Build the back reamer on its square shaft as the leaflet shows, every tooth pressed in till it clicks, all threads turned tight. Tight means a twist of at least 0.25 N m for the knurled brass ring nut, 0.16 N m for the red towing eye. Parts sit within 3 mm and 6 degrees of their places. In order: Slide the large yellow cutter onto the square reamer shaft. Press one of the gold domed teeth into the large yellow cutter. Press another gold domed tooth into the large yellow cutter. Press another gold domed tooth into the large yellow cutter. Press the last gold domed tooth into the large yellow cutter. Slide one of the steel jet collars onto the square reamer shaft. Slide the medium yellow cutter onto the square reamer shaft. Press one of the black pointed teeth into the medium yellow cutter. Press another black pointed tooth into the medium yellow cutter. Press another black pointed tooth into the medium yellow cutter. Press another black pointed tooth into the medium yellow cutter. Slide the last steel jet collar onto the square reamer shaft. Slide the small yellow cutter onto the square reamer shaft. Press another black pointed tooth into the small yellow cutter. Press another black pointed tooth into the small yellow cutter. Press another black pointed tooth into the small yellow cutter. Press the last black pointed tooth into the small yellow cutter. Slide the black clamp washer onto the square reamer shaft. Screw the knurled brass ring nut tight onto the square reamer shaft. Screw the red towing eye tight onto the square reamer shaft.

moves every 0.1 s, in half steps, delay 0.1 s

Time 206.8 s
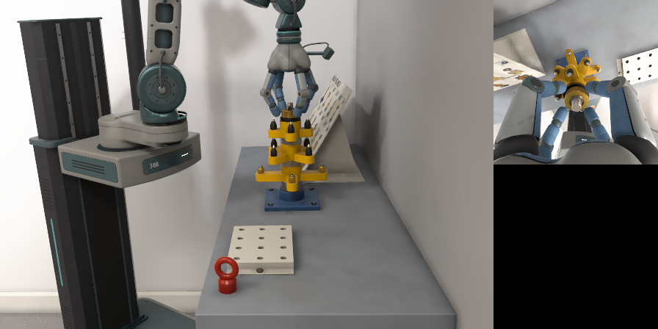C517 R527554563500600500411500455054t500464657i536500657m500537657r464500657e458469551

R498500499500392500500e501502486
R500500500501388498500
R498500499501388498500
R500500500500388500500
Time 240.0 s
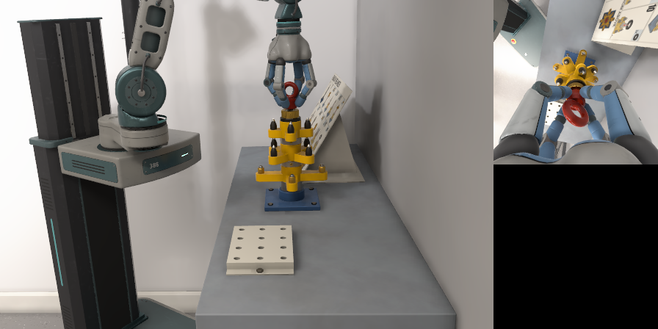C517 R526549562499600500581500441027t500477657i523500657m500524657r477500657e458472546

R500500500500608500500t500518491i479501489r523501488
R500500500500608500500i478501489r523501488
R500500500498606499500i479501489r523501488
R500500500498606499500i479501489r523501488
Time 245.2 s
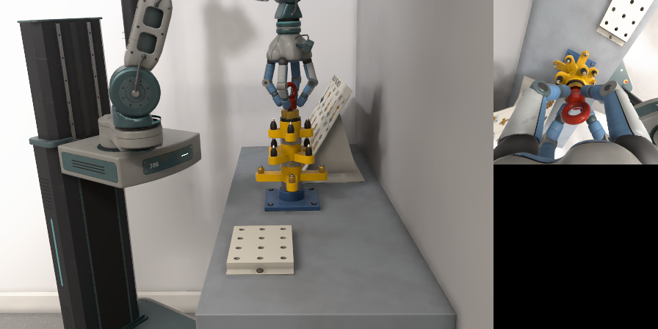C517 R526549562500600500408500539032t500474657i525500658m500525658r475500658e457473545

R500500500500590500500t500515495i484500492m500481492r520500491e501506498
R500500500500608500500t500514494i483500491m500481491r520500490
R498500499500612500500t500515493i481500490m500479489r522500489
R500500500500612500500t500516493i479500489m500476488r524500488
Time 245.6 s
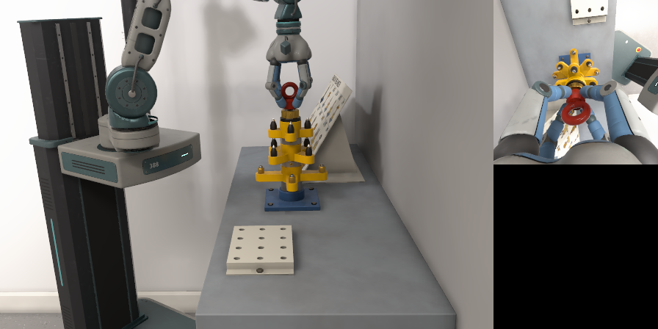C517 R527549562500600500450500587028t500477658i524500657m500524658r476500658e457473545

R499500502500612500500t500517492i478500488m500475487r525500487
R500500500500612500500
R500500500502610501500
R500500500502610501500
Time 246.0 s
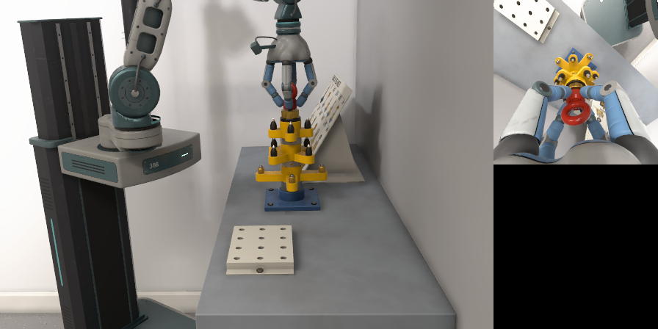C517 R527549562500600500531500595028t500477657i524500657m500524657r477500657e457473545

R500500500500612500500
R499500502499612502500
R500500500500612500500
R500500500500610500500
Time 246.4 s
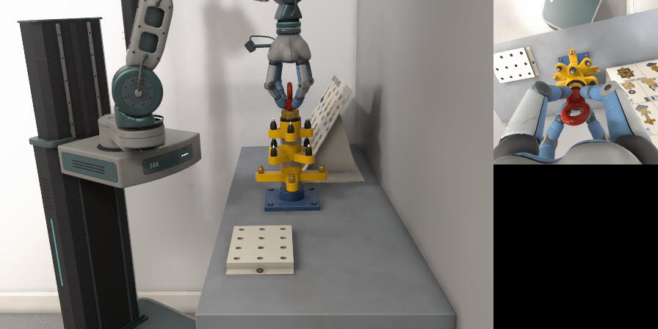C517 R527549562500600500591500542028t500477657i524500657m500524657r477500657e457472545

R500500500500610500500e500506497
R500500500502612501500
R500500500501612498500
R500500500500612500500
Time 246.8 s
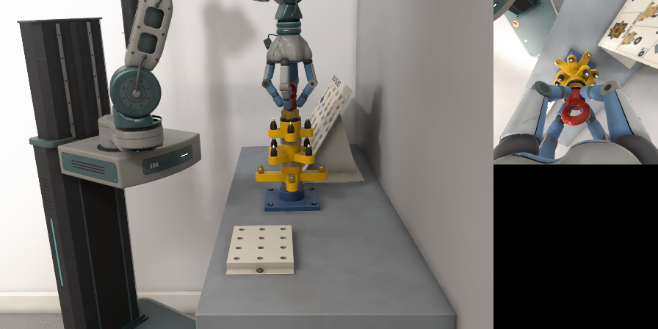C517 R527549562500600500592500461028t500477657i524500657m500524657r477500657e458473545

R500500500500610500500
R500500500500610500500
R500500500500612500500
R500500500500612500500
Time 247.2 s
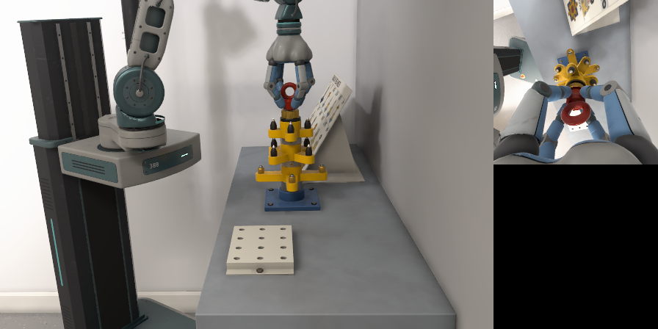C517 R527549562499600500534500406028t500477657i524500657m500524657r477500657e458472545

R500500500500612500500
R500500500498612499500
R500500500498610499500
R498500499500610500500
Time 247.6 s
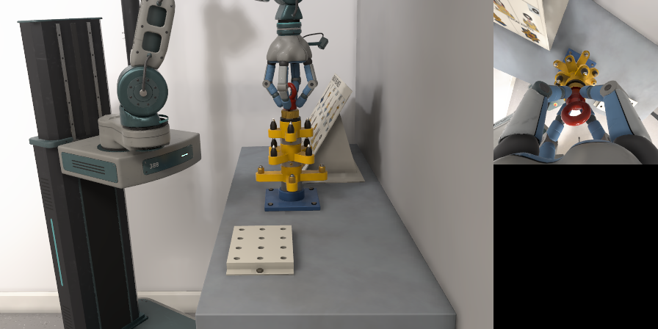C517 R527549562499600500454500411028t500477657i524500657m500524657r477500657e458472546

R498500499500604500500t500512495i484500492m499482491r518500491e499504494
R500500500500578500500t500503499i495500498m500495498r505500498
R498500499500548500500t500499500i501500500m500501500r499500500
R500500500500524500500t500497500i503500500m500504500r497500500
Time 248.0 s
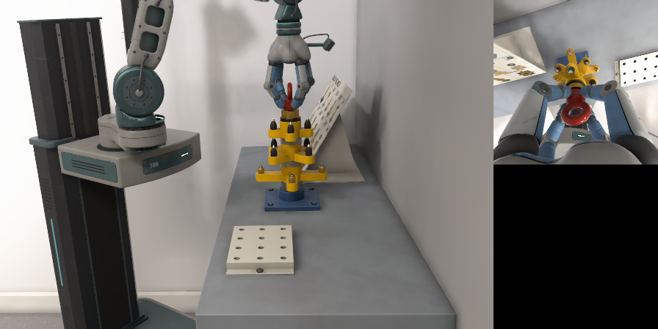C517 R527549562500600500409500458029t500476658i524500657m500524658r476500658e458472545

Rt500495500i505500500m500505500r495500500
Rt500492500i509500500m500508500r491500500
Ri506500500m500506500r493500500
Rt500497500i503500500r496500500
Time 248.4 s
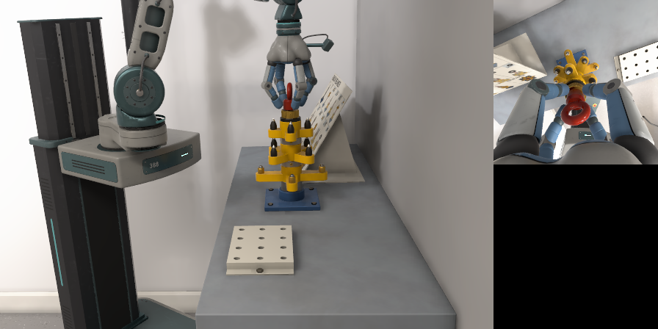C517 R527549562500600500407500464042t500469658i531500657m500531658r469500658e458472545

R500500500500470500500m500501500
R500500500500428500500
R500500500500400500500
R500498500500392500500
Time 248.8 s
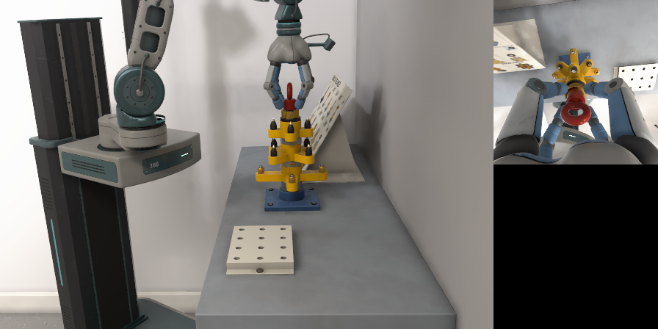C517 R527549562500600500424500434046t500468658i533500657m500533658r467500658e458472545

R500498500500390500500
R500500500500390500500
R500500500500390500500
R500500500500390500500
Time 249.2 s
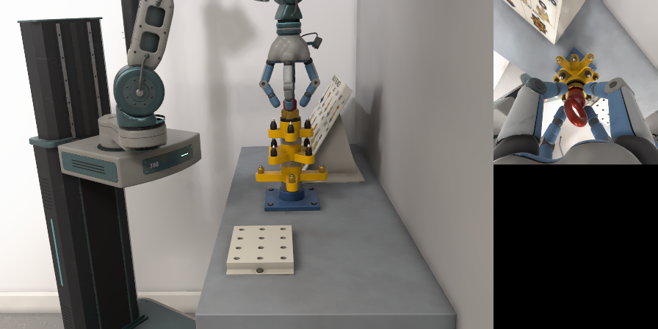C517 R527549562500600500496500400046t500468658i533500657m500533658r467500658e458472545

R500500500500390500500
R500500500500390500500
R500500500500390500500
R500500500500390500500
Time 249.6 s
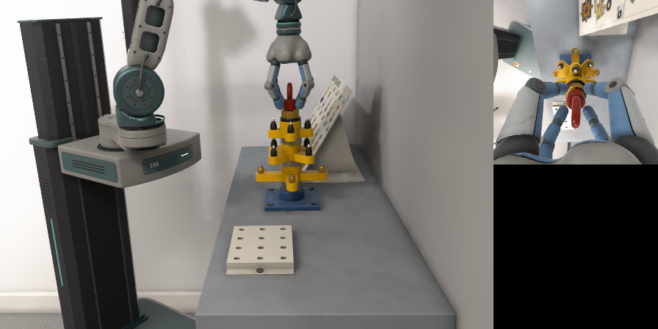C517 R527549562500600500570500429046t500468658i533500657m500533658r467500658e458472545

R500500500500392500500
R500500500500392500500
R500500500500390500500
R500500500500390500500
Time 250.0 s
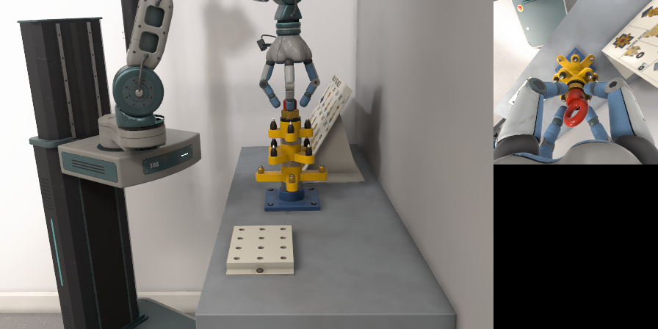C517 R527549562500600500600500502046t500468658i533500657m500533658r467500658e457472545

R500500500500390500500
R500498500499390502500
R500498500497390500500
R499500502498392499500t500502500i499500500m500498500r502500500
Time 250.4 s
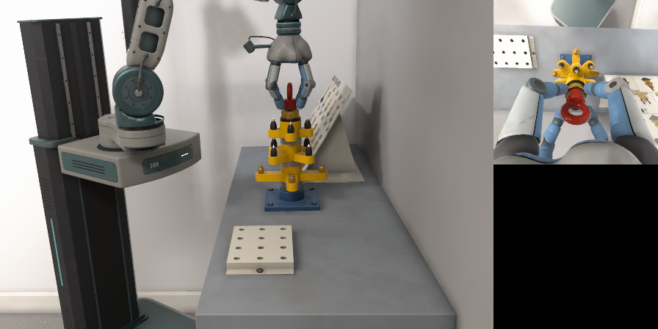C517 R527549562500600500566500575046t500468658i533500657m500533658r467500658e458472545

R497500500500404500500t500506500i495500500m500494500r506500500e498508496
R498500499500426500500
R500500500500454500500t500506500i495500500m500494500r506500500
Rt500506500i495500500m500494500r506500500
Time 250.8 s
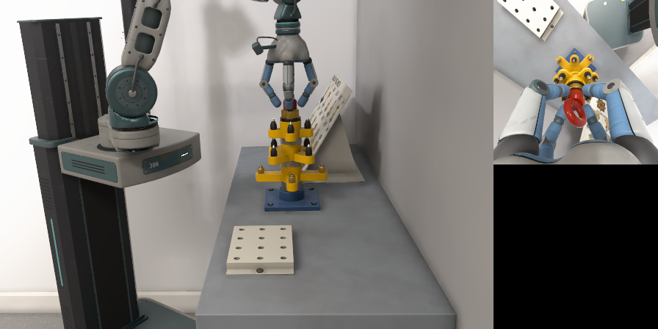C517 R526549562500600500509500600036t500473658i529500657m500528658r472500658e457473545

R502500501500496500500t500506500i495500500m500494500r506500500
Rt500501499i495500500m500494499r506500499
Rt500503499i499500500m500497499r503500499
R500502500500526500500t500510496i490500496m500488495r512500495
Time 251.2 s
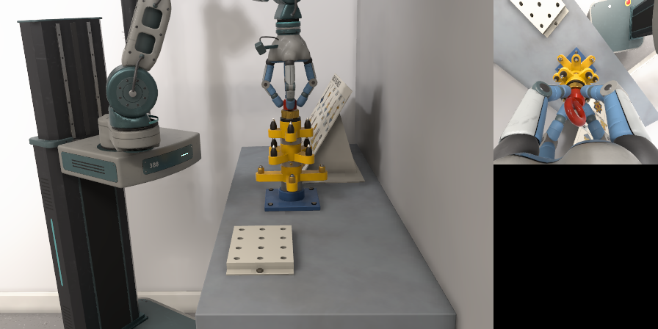C517 R527549562500600500505500600031t500475658i525500658m500524658r475500659e457473545

R500502500500568500500t500516493i481500491m500480490r521500490
R500500500500594500500t500519491i476500487m500474486r526500486
R500500500500600500500
R500500500500602500500
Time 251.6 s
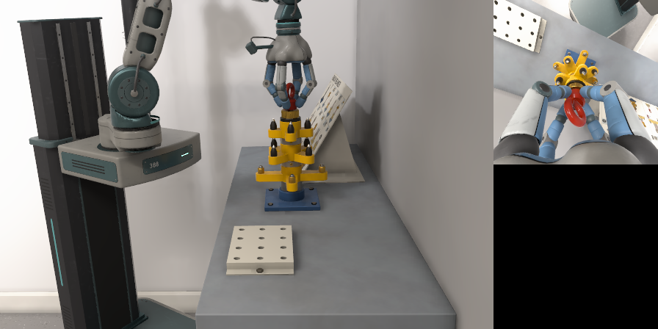C517 R527549562500600500553500585028t500476658i523500657m500523658r477500658e457473545

R500500500500602500500
R499500502500602500500
R499500502501602498500
R500500500501602498500
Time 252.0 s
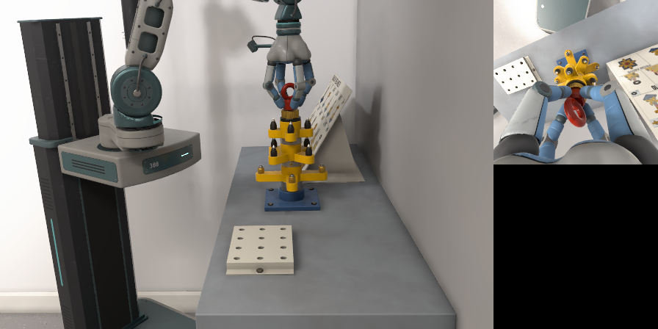C517 R527549562500600499597500525027t500477658i523500657m500523658r477500658e457472545

R499500502500602500500
R499500502502602501500
R500500500501600498500
R499500502501594498500
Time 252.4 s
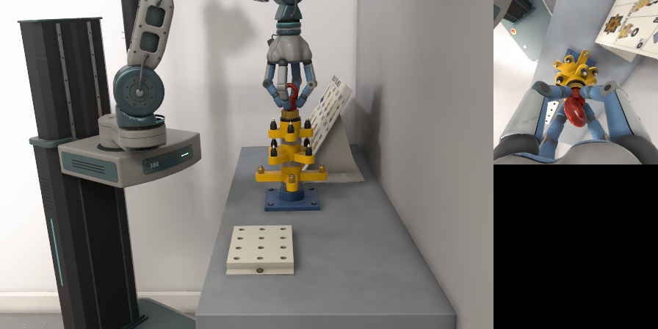C517 R527549562500600500588500452027t500477658i523500657m500523658r477500658e458472546

R499500502500584500500
R499500502500572500500
R499500502501562498500e498506496
R499500502501554498500
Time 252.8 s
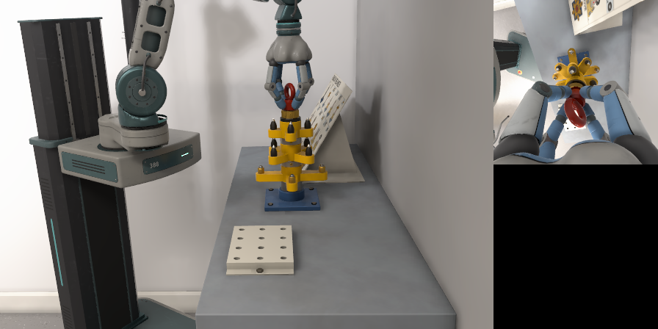C517 R527550562500600499546499411027t500477658i523500657m500523658r477500658e458472546

R499500502500548500500
R499500502500542500500
R500500500500538500500
R500500500500536500500
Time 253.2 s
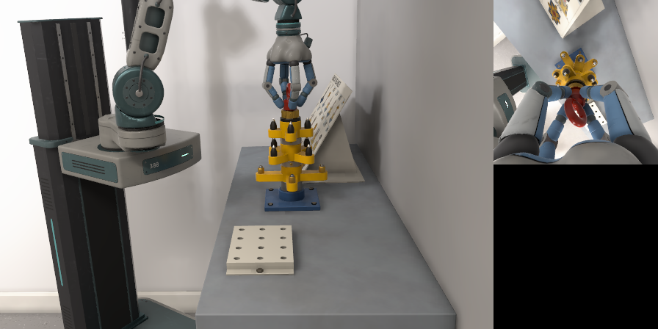C517 R527550562500600499514499401027t500477658i524500657m500523658r477500658e457472545

R499500502500536500500
R499500502501530498500
R499500502501520498500
R500500500500512500500
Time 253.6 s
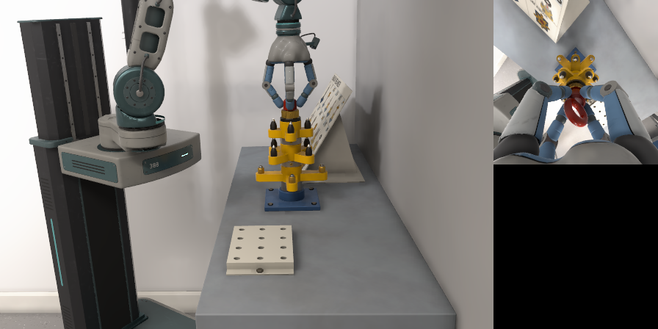C517 R526550562500600500491500400028t500477658i524500657m500524658r477500658e457472545

R500500500500510500500
R500500500500512500500
R500500500500512500500
R500500500500512500500
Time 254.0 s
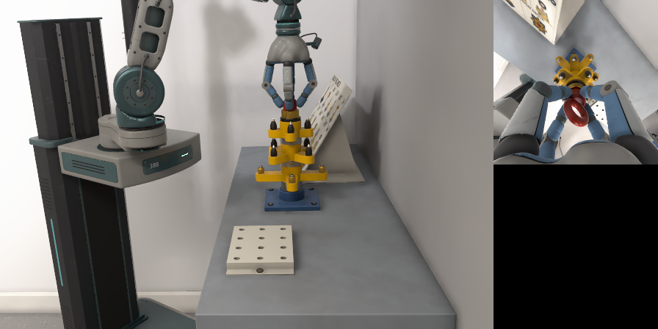C517 R526550562500600500485500401027t500477657i524500657m500524658r477500657e457472545

R500500500500512500500
R500500500500512500500
R500500500500500500500
hold
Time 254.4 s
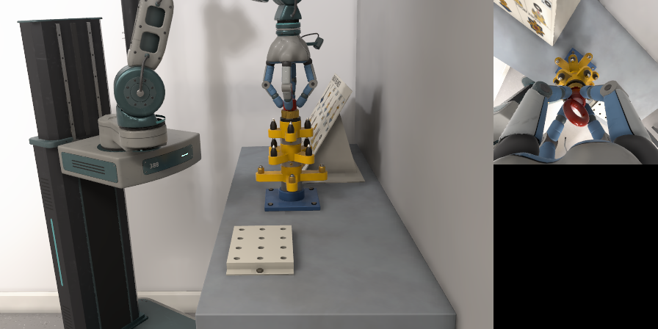C517 R526550562500600499480500402027t500477657i524500657m500524658r477500657e457472546

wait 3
R500498500t500514494i479500490m500478489r521500490
Rt500506498i491500496m500490496r509500496
Rt500499500i501500500m500501500r499500500
Rt500497500i503500500m500503500r497500500
Rt500495500i504500500m500504500r496500500
Rt500489499i511500499m500510499r489500499
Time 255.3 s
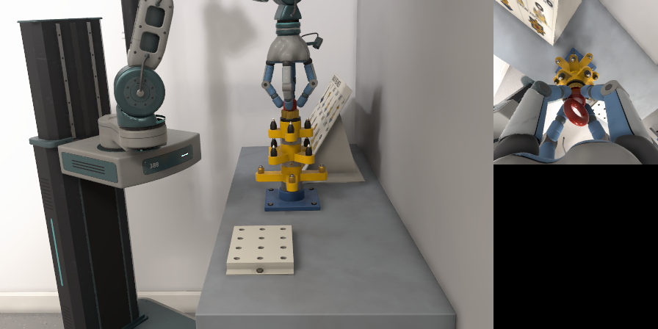C517 R526549562500600500482500402032t500475658i526500657m500526658r475500658e457472546

Ri509500500
Rt500494500i505500500m500506499r493500500
Rt500499500m500502500r498500500
R497498500
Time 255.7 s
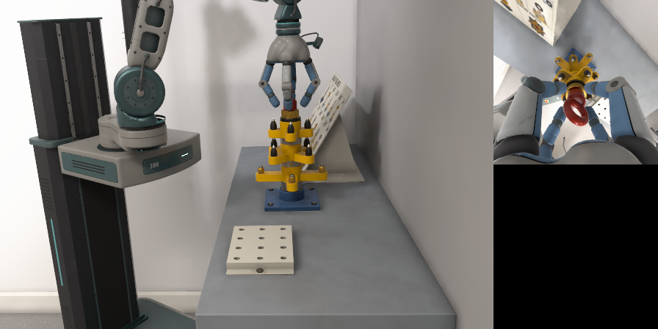C517 R526549562500600500481500402051t500465657i535500657m500535657r465500657e457472546

hold
hold
hold
R500484500
